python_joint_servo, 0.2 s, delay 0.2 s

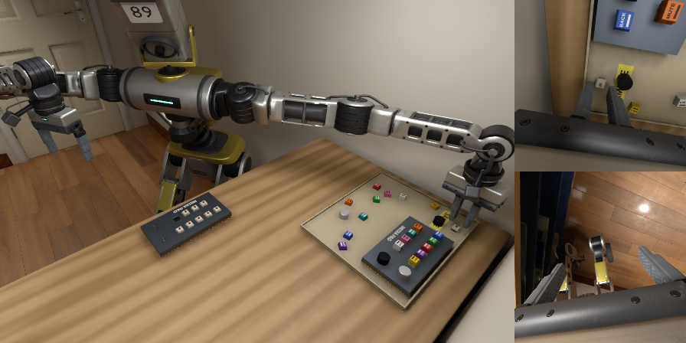R joints 102 52 -75 129 -68 104 -99, 306 -175 138, 0 0 -100, 0 -100 0, 110. L joints 68 93 -58 23 -99 91 -106, 138 809 46, 1 6 -100, -59 -80 -5, 21. Torso joints 272. Base. Camera 775 509 563, -76 -26 -59, -32 95 0
right.servo_j([1.772, 0.913, -1.304, 2.256, -1.194, 1.812, -1.735])
right.gripper.move(0.110)
left.servo_j([1.186, 1.617, -1.019, 0.398, -1.731, 1.594, -1.856])
left.gripper.move(0.021)
torso.move(0.272)
base.move(0.000, 0.000, 0.000)

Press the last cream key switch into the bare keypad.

left.servo_j([1.176, 1.620, -1.043, 0.405, -1.699, 1.582, -1.849])
